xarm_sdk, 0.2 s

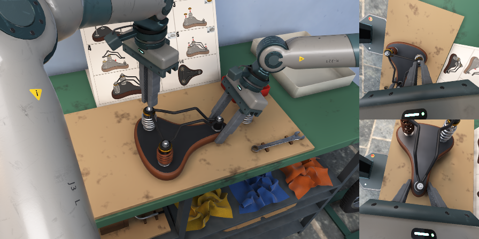R 578 -142 34, 0 42 -91, 100 0 0, 54. L 639 28 148, 0 0 -100, 91 41 0, 12. Base. Camera 109 207 676, 61 -31 -73, -38 -92 8
right.set_servo_cartesian([578.1, -142.1, 34.0, 179.9, -24.8, 89.8])
right.set_gripper_position(359)
left.set_servo_cartesian([639.3, 28.4, 147.5, 180.0, 0.0, 113.9])
left.set_gripper_position(78)
base.move(0.0, 0.0, 0.0)

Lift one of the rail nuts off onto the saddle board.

right.set_servo_cartesian([578.2, -141.7, 34.0, 180.0, -24.9, 89.7])
right.set_gripper_position(293)
left.set_servo_cartesian([638.0, 41.8, 147.6, 180.0, -0.1, 102.9])
left.set_gripper_position(0)
base.move(0.0, 0.2, 0.0)
